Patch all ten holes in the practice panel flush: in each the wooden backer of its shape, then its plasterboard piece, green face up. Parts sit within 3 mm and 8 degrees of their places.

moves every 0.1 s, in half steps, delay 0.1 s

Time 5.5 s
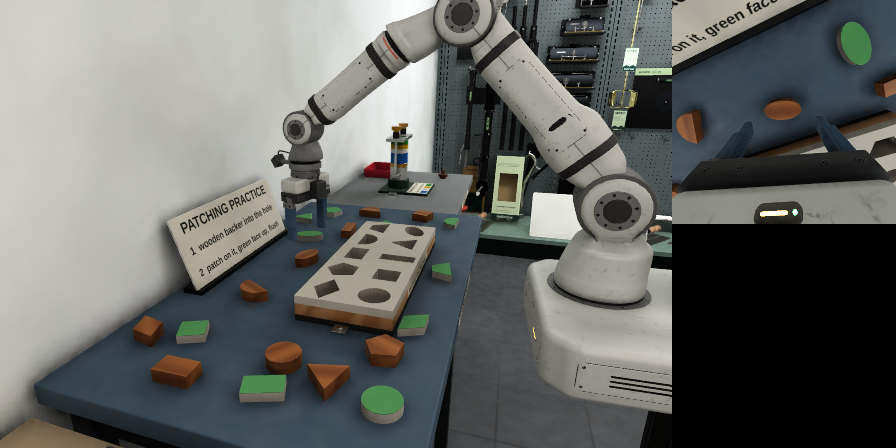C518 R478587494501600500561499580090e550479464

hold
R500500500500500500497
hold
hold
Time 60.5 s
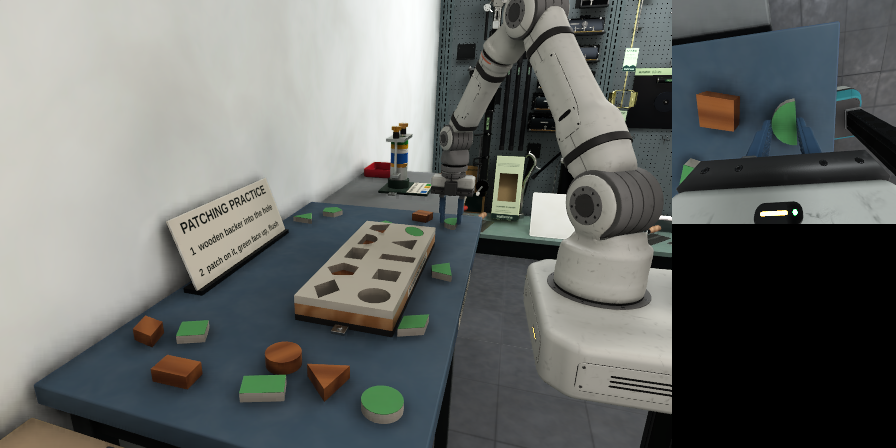C518 R574602555500600499592499461035e592475496

R499478498
R495458496500494500496
R486442485500476500500
R474438475500458500500
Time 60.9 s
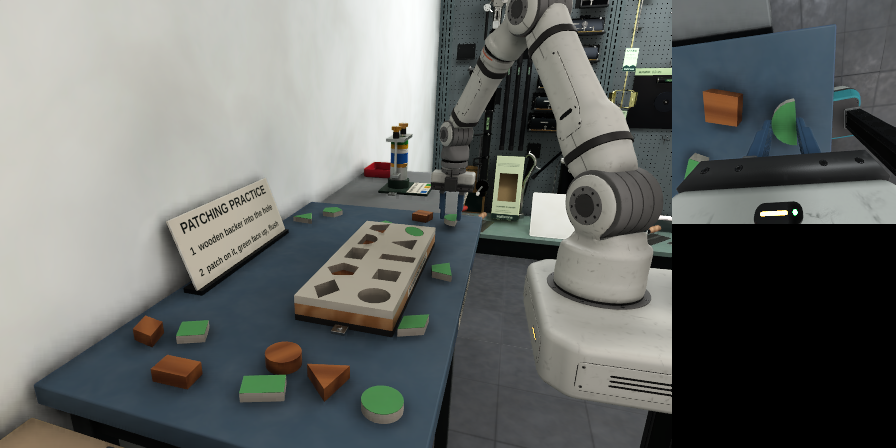C518 R573598554500600499593499463034e593473493

R462448466500446500500
R457464461500440500500
R457478459500436500500
R458484458500436500500
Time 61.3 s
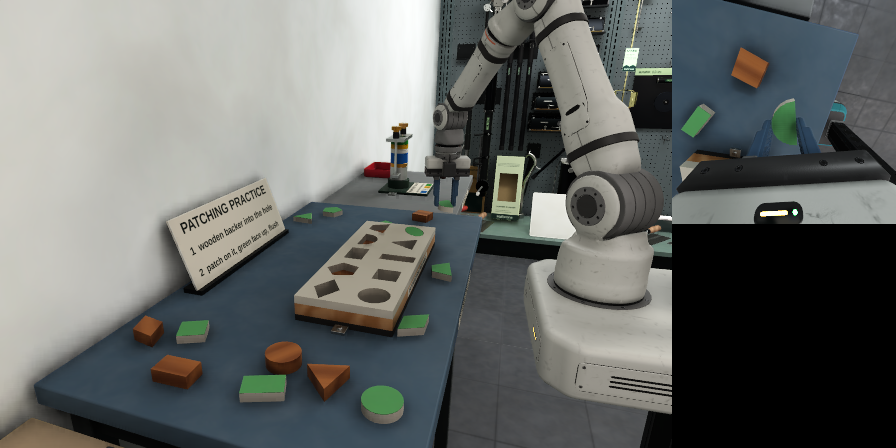C518 R566587548500600500600500498034e592467484

R458490458500436500500
R457494459500436500500
R457496461500434500500
R457498461500436500500
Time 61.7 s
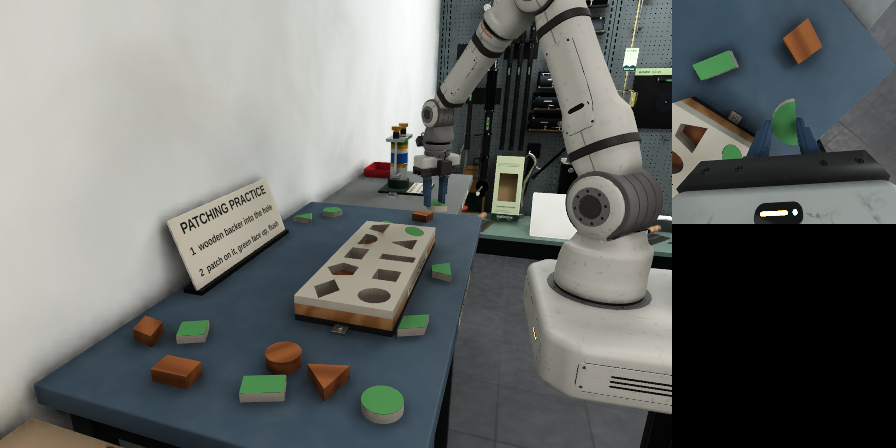C518 R557585540501600500590499544034e590465478

R457498459500436500500
R457500459500436500500
R457500459498436501500
R458500458498436501500
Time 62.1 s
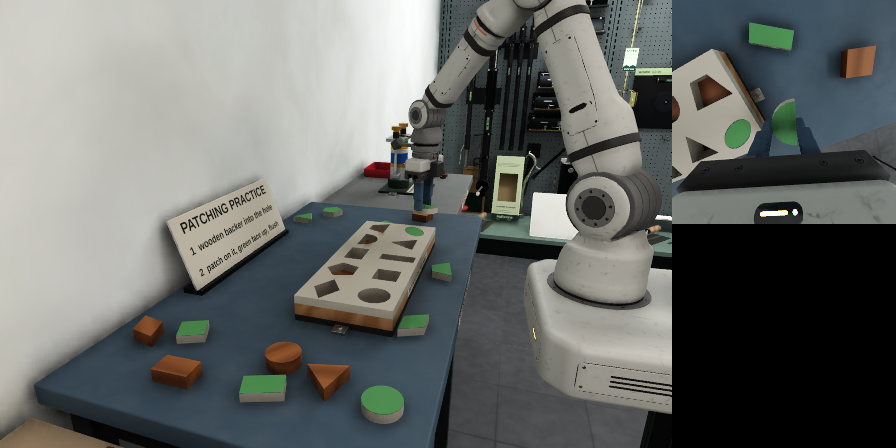C518 R548585531501600500560499580034e587464474

R457500459500436500500
R457500459500434500500
R457498461500434500500
R459498460500436500500
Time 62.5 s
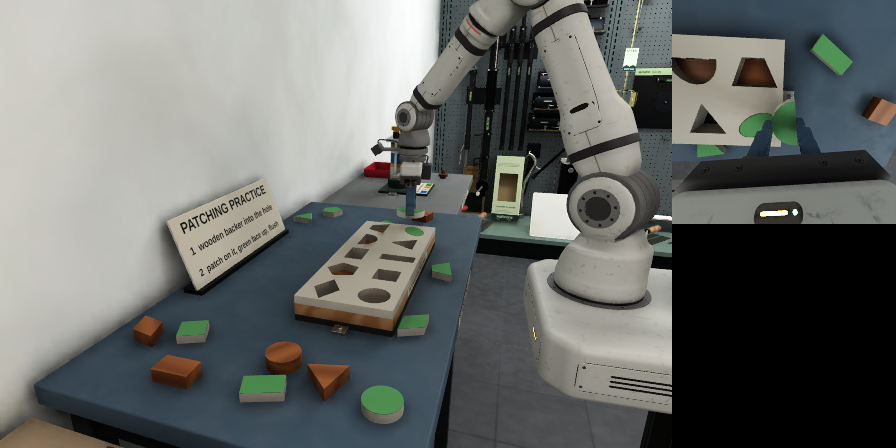C518 R539585523501600500517500599034e584464470

R458500458500436500500
R457500459498436501500
R457500459498436501500
R457500459500436500500
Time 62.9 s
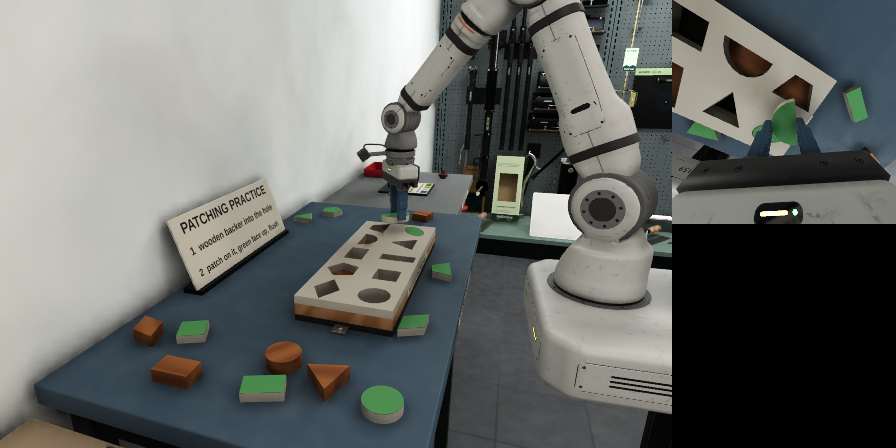C518 R531585514501600500470500595034e580464467

R457500459500436500500
R457500459500436500500
R459502460500436500500
R461506459500438500500
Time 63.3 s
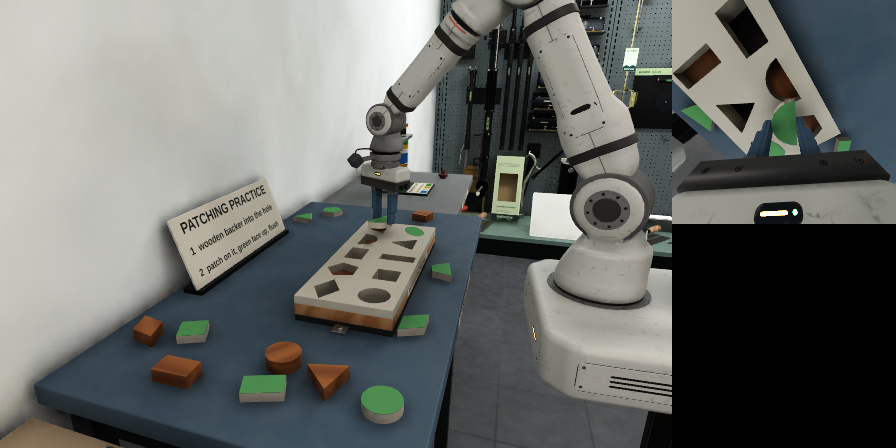C518 R521585506501600500430501571034e576464464

R466510466500448500500
R474512475498460501500
R485512488498476501500
R493512495500490500500
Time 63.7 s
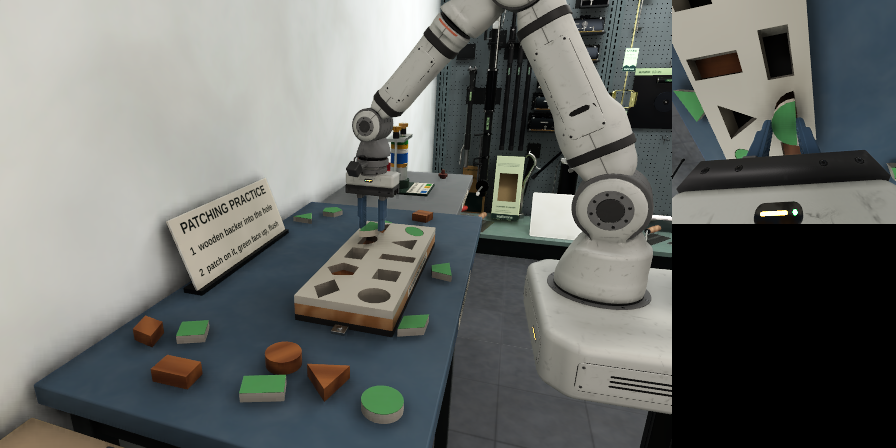C518 R514587499501600500408501540034e572465463

R499510498
hold
R500502500
R500500500
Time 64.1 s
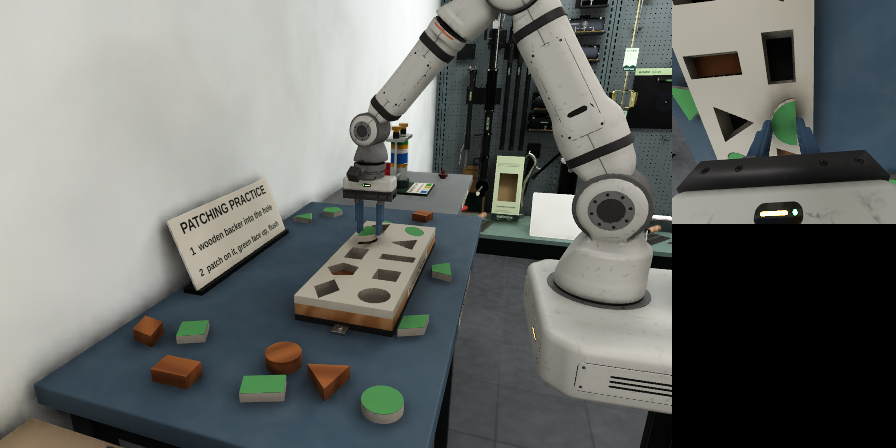C518 R513589498501600500406501535034e571466463

hold
hold
hold
R501502502500498500500
R501504502
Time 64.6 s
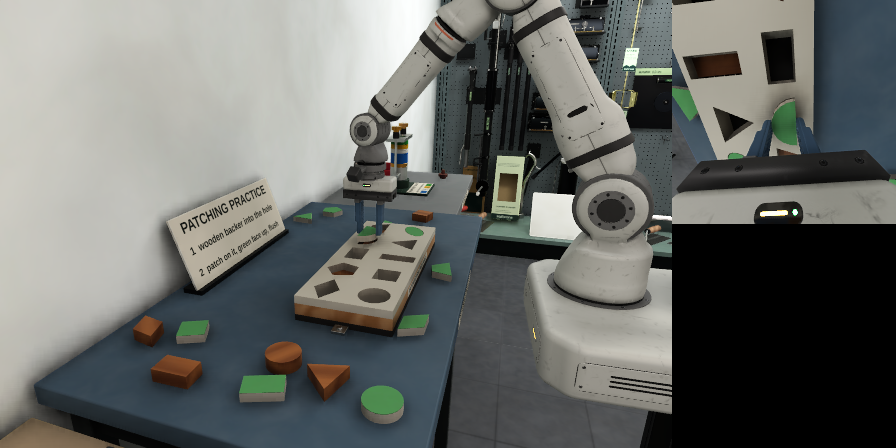C518 R513589498501600500407501536034e570466463

R501508502
R500508500
R500508500
R500508500
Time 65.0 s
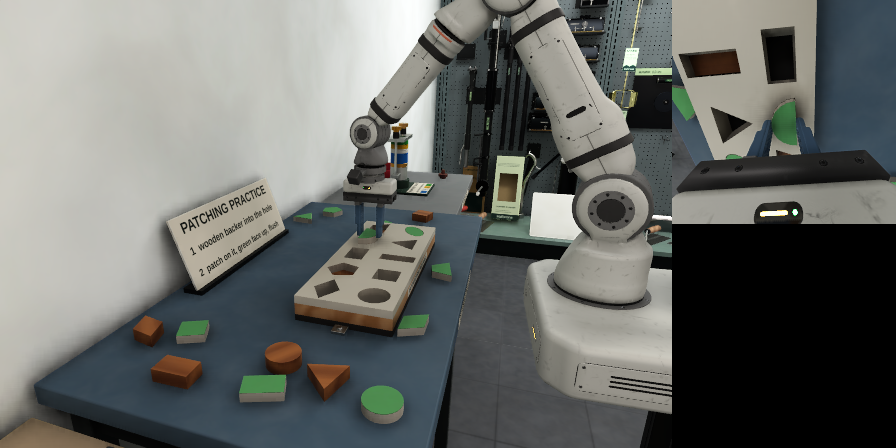C518 R514590498501600500406501535034e570467464

R500510500
R500508500
R500504500
R500502500
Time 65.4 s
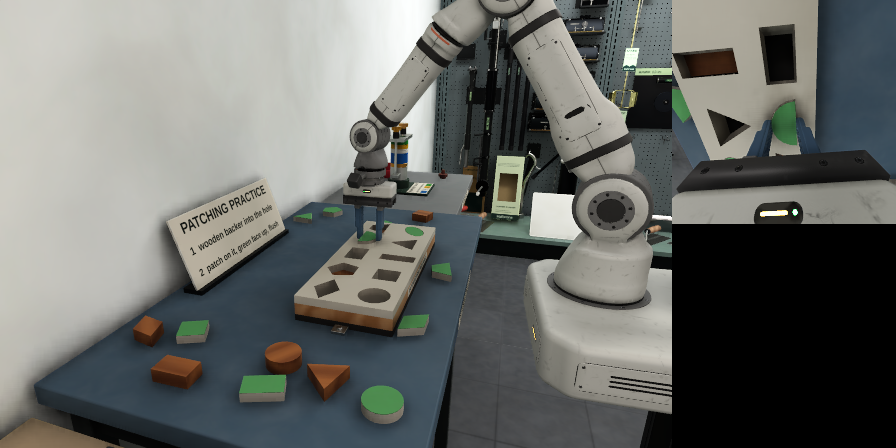C518 R513592498501600500406501535034e569468464

hold
hold
R500498500500500500510
R500498500500500500507
hold
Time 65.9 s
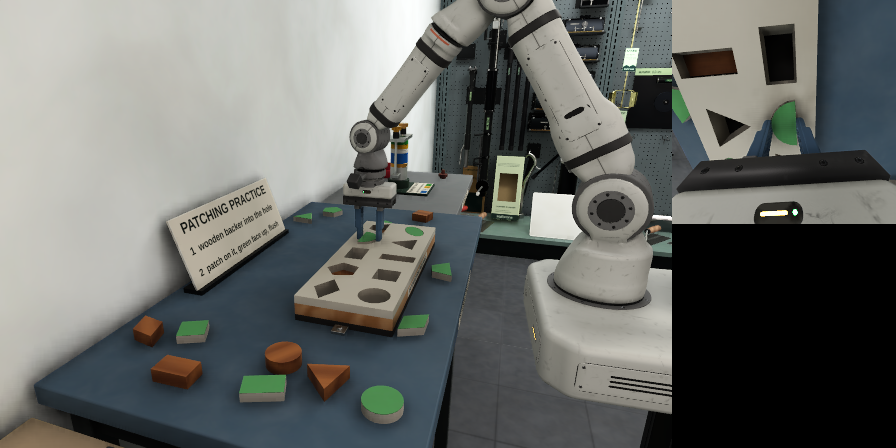C518 R513592498501600500406501535034e568468464

hold
R501498502500500500505
R502482508500502500500
R506468520500506500500
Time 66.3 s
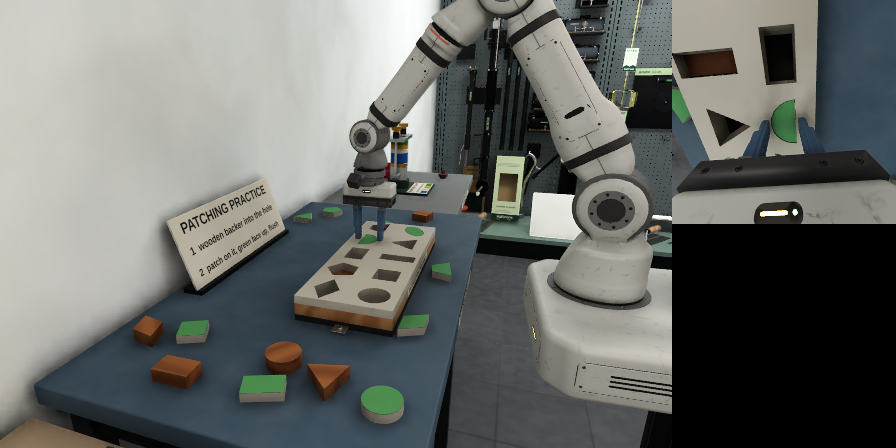C518 R513592498501600500406501535043e569468464

R511466548500516500500
R517474577500524500500
R520488600500530500500
R522496608500534500500
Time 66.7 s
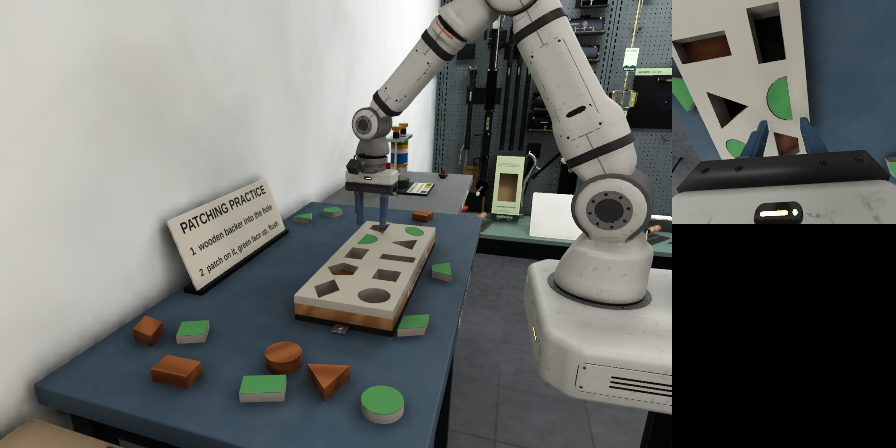C518 R515586508501600500410501544046e572467467

R523500610500536500500
R523500610500536500500
R525502609502536499500
R524506607502534499500
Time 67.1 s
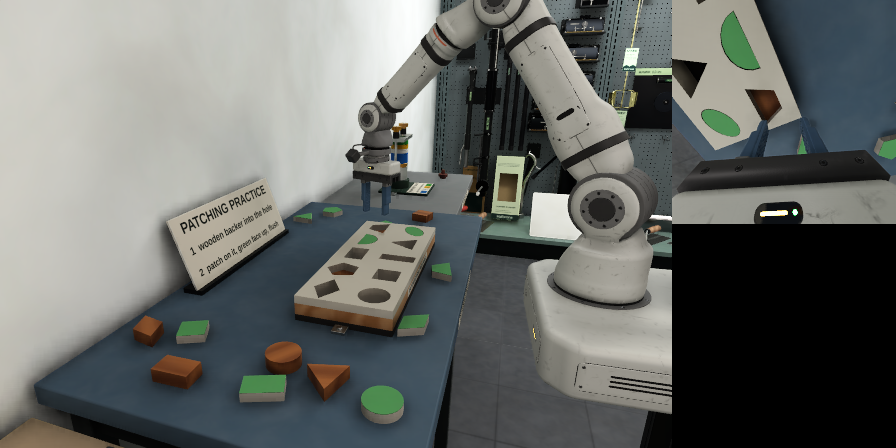C518 R520586530501600499424501565046e572471478

R518512587503528501500
R512518563501520502500
R508518532500512500500
R504518512
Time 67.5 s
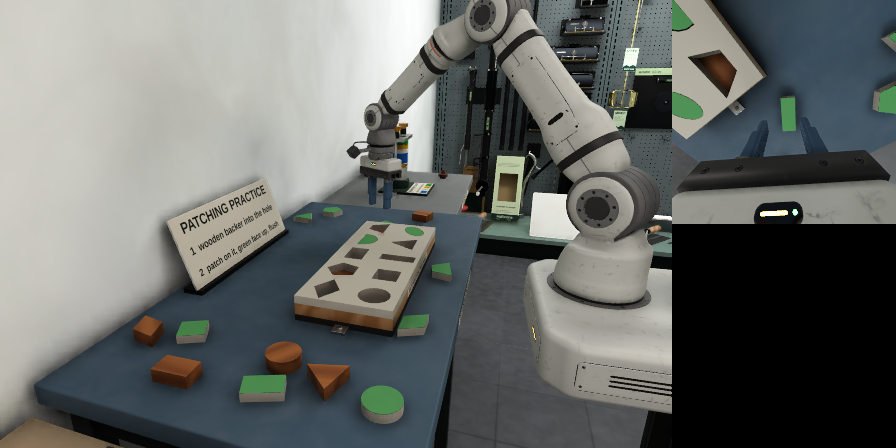C518 R524588549500600499439501580046e571478489

hold
R500504500
hold
R500500500
hold
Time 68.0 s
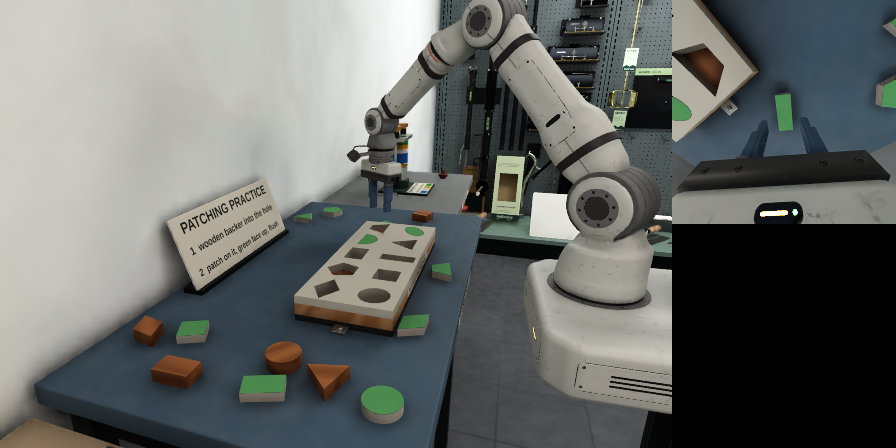C518 R524590551501600499441501581046e571479491

hold
R500524500
R500548500
R500558500
R500548500500500500496
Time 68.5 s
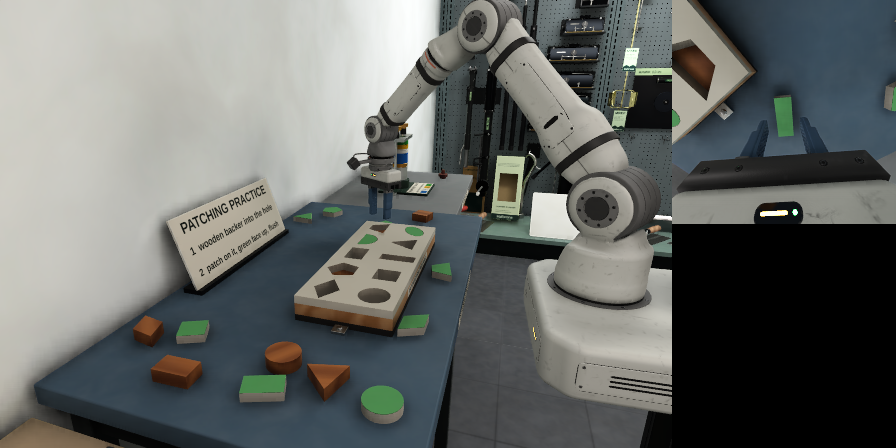C518 R524597551501600499441501581046e569481492

R500528500
R500512500
R500502500500500500496
hold
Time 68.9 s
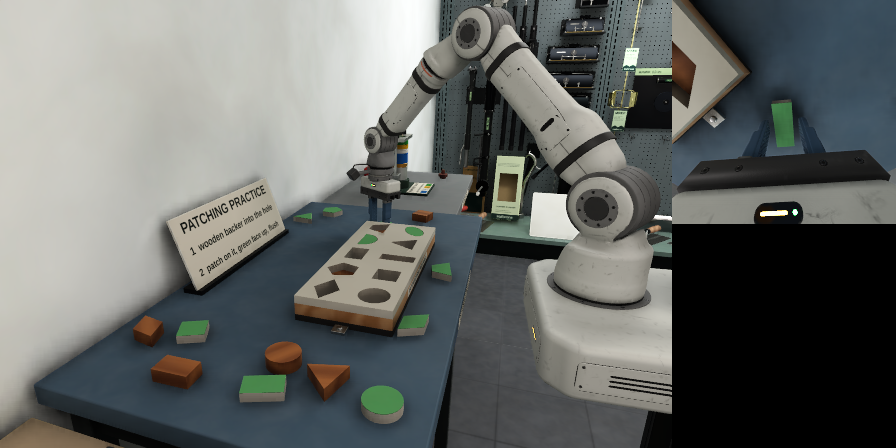C518 R524602551501600499441501581038e567484495

R500500500500500500496
hold
R500498500500500500496
hold
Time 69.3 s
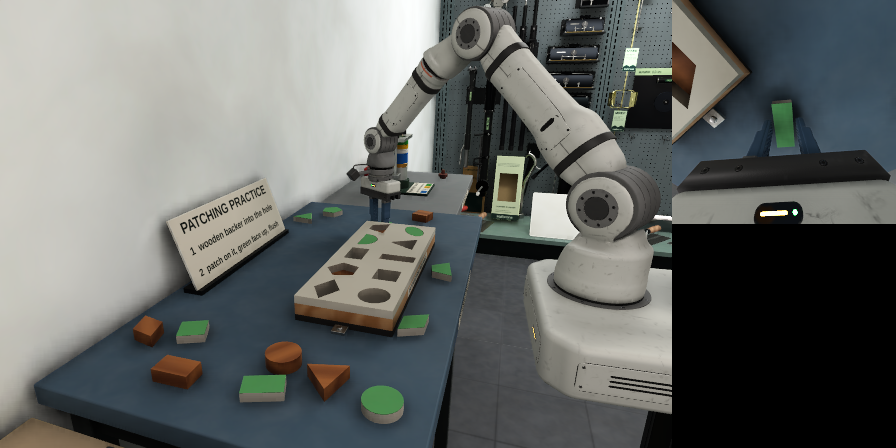C518 R524602551501600499441501581030e567484495

R500500500501500502496
R502500499
R502500499500500500496
R500498500
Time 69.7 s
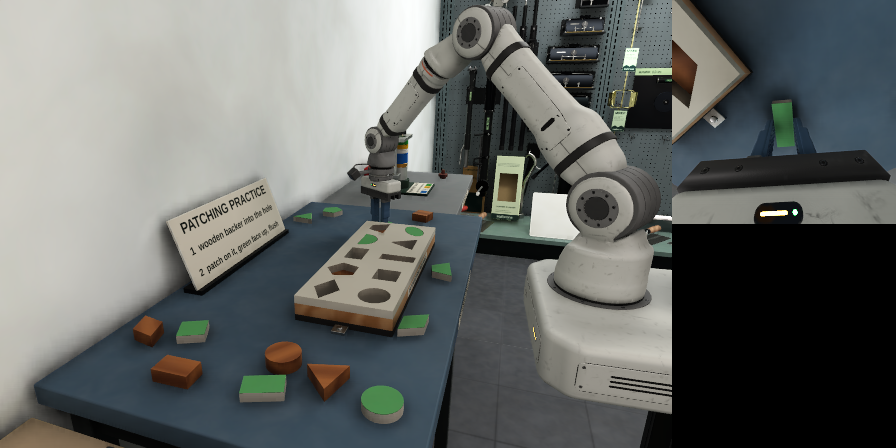C518 R524602551500600499441501581026e568484495

R499480498500500500496
R501458493500502500500
R502438474500510500500
R502432452500518500500
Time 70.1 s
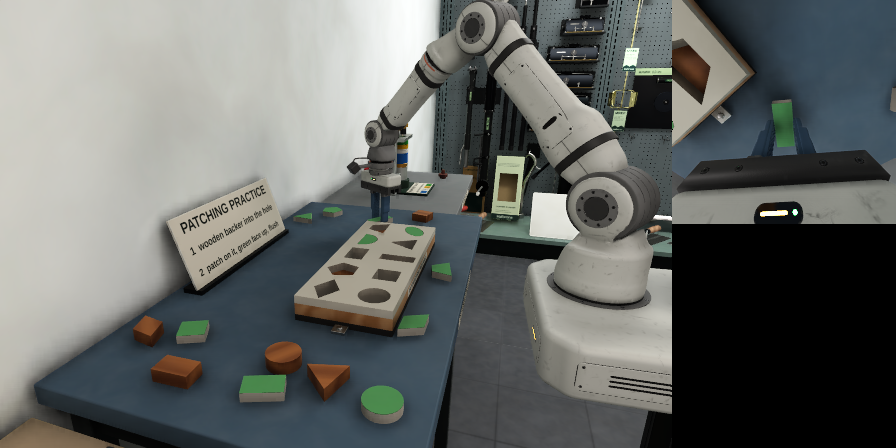C518 R524597550500600499442501582026e569482493

R502440425500526500500
R501456405500532500500
R501474394500536500500
R502488391497538499500
